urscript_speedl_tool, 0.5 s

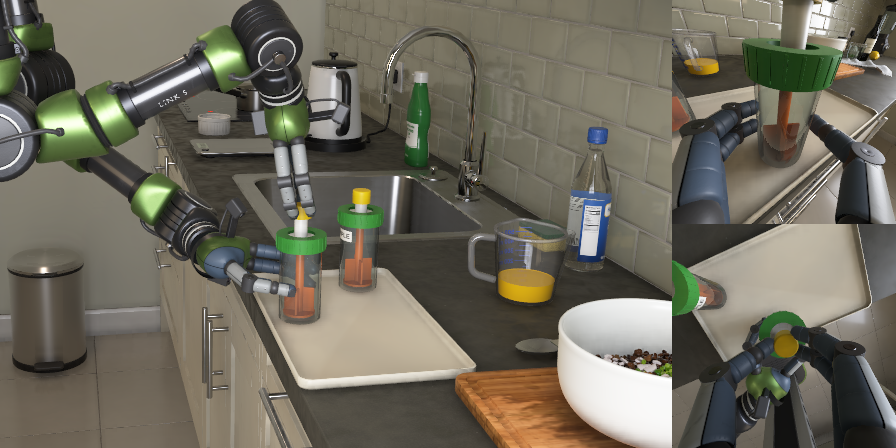R -34 334 1265, 20 98 -10, -6 -9 -99, 17, tips 0 -17 144, 12 16 146, -12 17 146. L -38 445 1264, 91 17 -39, -39 0 -92, 51, tips 0 34 145, 12 -34 146, -12 -34 146. Camera 501, 1 27 96, 100 -4 0

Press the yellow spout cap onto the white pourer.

speedl(in_tool([-0.003, -0.002, 0.020, 0.00, 0.00, 0.00]), a=5) # right
rq_move(252) # right
set_thumb([0.000, 0.000, 0.000]) # right
set_index([0.000, 0.000, 0.000]) # right
set_middle([0.000, 0.000, 0.000]) # right
speedl(in_tool([0.000, 0.000, 0.000, 0.00, 0.00, 0.00]), a=5) # left
rq_move(182) # left
set_thumb([0.000, 0.000, 0.000]) # left
set_index([0.000, 0.000, 0.000]) # left
set_middle([0.000, 0.000, 0.000]) # left
